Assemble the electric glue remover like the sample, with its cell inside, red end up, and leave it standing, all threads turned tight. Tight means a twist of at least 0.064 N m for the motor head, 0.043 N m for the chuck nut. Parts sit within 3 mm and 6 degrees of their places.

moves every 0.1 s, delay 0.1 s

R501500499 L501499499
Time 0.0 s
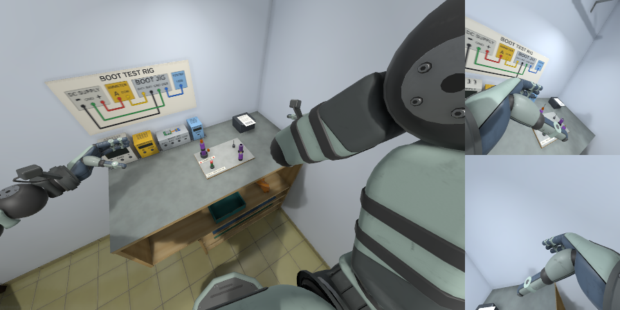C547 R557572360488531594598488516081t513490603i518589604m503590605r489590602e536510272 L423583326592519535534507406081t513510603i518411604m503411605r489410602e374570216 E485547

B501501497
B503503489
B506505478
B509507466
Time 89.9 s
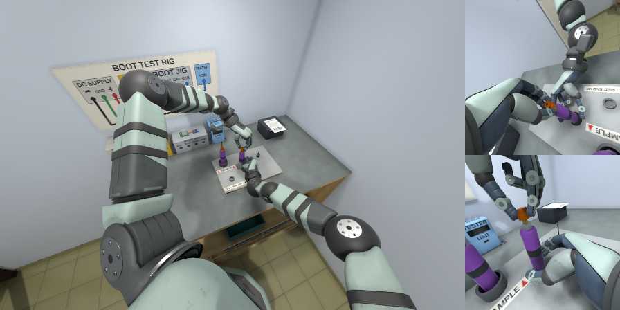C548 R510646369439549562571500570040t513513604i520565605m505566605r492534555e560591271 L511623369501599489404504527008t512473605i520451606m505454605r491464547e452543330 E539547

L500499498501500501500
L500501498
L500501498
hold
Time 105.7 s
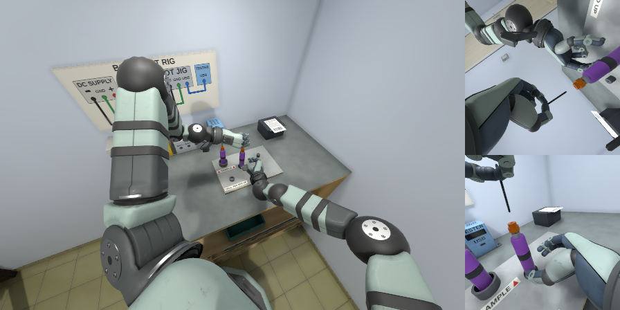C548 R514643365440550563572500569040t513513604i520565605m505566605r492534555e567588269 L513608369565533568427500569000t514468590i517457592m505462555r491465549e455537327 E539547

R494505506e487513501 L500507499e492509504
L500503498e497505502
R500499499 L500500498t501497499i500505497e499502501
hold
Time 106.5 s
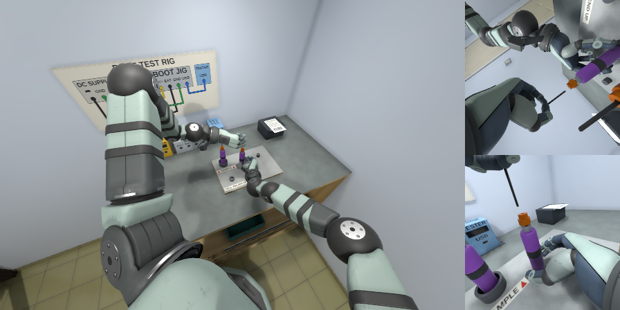C548 R511645368440550563572500569040t513513604i520565605m505566605r492534555e561592270 L511610369568533566430500572000t514468591i516457592m505462555r491465549e450539328 E539547

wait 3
L501500498500500501500
L502501497501501501500e496501500
L502501496e493502500
L502501496501500501500e493502500
L501502497
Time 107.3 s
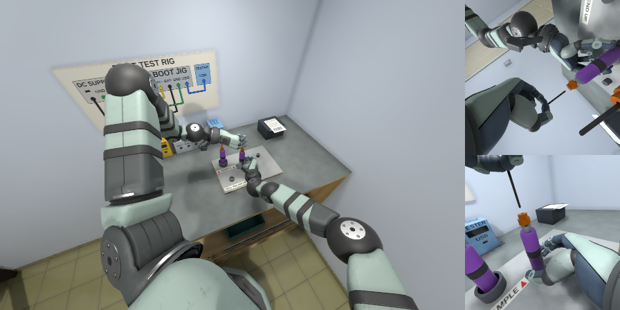C548 R511645368440550563572500569040t513513604i520565605m505566605r492534555e561592270 L511611369568533565431499572000t514468591i516457592m505462555r491465549e449539327 E539547

L501502498
hold
L500501499
L500502498
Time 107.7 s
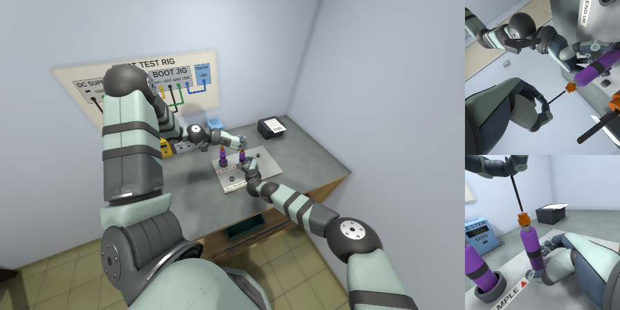C548 R511645368440550563572500569040t513513604i520565605m505566605r492534555e561593270 L512612369568533566431498572000t514468591i516457592m505462555r491465549e448540327 E539547

hold
L500500498
hold
hold
hold
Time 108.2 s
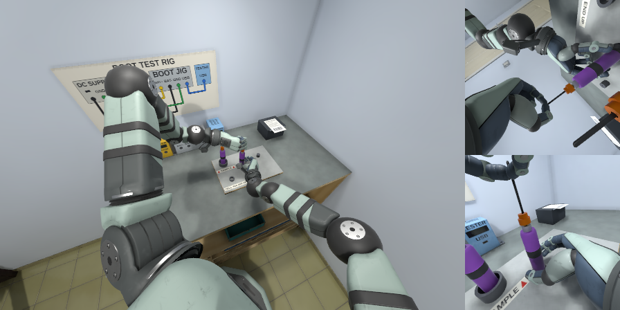C548 R511645368440550563572500569040t513513604i520565605m505566605r492534555e561593270 L512613369568533566431498572000t514468591i516457592m505462555r491465549e448540328 E539547

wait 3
L500497499
L500495499
L500496498
hold
hold
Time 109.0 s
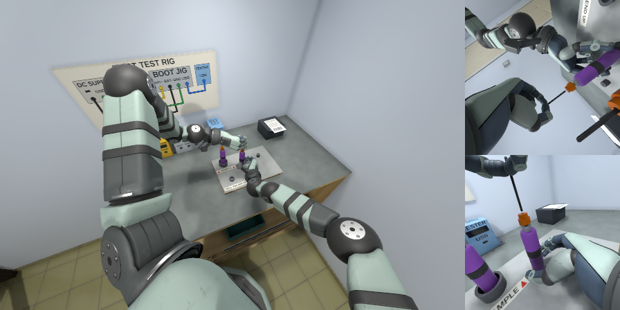C548 R511645368440550563572500569040t513513604i520565605m505566605r492534555e561592270 L512612369568533566431498572000t514468591i516457592m505462555r491465549e448539327 E539547

hold
L500499499i501505496
L499499499501500499500
hold
L500500499
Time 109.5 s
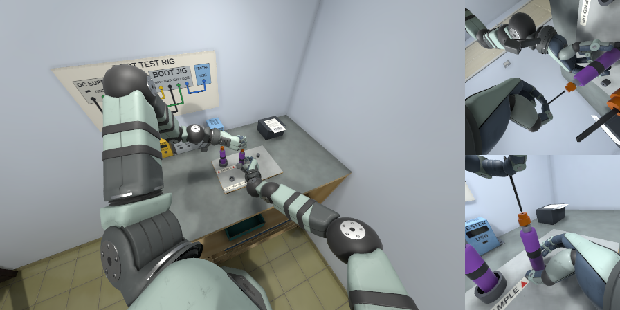C548 R511645368440550563572500569040t513513604i520565605m505566605r492534555e561593270 L511612369568532566431498572000t515468591i516457592m505462555r491465549e448540328 E539547

hold
L500501498
L500502498
L500502498
